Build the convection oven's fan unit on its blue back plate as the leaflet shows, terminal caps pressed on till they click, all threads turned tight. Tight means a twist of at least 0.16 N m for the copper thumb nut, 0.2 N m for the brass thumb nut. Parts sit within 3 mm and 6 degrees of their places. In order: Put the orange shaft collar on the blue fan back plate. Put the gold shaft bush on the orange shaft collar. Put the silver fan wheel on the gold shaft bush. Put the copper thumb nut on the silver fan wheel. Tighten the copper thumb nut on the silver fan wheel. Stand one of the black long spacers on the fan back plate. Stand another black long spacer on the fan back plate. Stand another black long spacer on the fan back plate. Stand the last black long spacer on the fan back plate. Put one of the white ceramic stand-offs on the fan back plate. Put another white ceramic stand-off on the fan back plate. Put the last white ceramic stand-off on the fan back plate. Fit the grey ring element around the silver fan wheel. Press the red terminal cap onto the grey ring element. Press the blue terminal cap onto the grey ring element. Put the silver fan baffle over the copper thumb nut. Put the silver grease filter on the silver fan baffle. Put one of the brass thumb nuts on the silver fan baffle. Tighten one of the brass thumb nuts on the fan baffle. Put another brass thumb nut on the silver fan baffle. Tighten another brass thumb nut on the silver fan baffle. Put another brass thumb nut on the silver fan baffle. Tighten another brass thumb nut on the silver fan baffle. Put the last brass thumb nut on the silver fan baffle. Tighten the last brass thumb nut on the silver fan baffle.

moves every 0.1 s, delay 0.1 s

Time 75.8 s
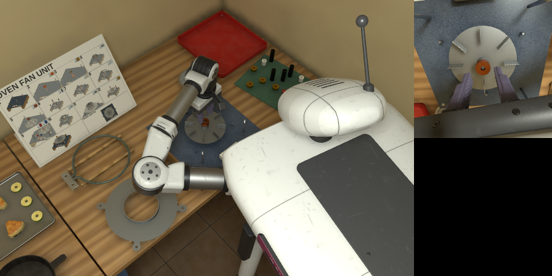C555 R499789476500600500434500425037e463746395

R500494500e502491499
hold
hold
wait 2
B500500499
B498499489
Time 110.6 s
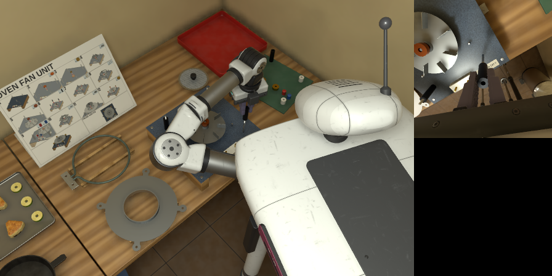C555 R533781474500600500593500536016e475734406

R500506500
R500505500
hold
hold
hold
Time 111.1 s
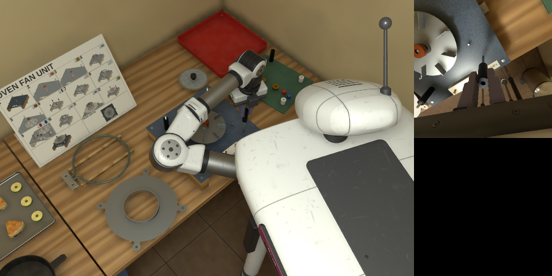C555 R533784474500600500593500536016e475735406

R500500500
R500501500
R500503500
R500504500
R500504500
R500504500
R500505500
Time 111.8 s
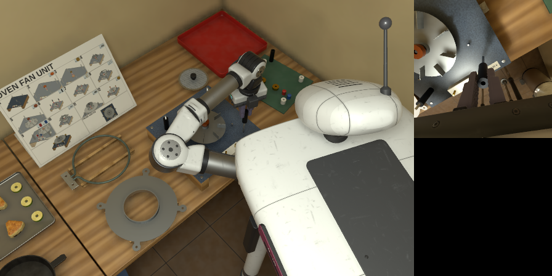C555 R533785474500600500593500536016e475736406

R500505500
R500504500
hold
R500500500
hold
hold
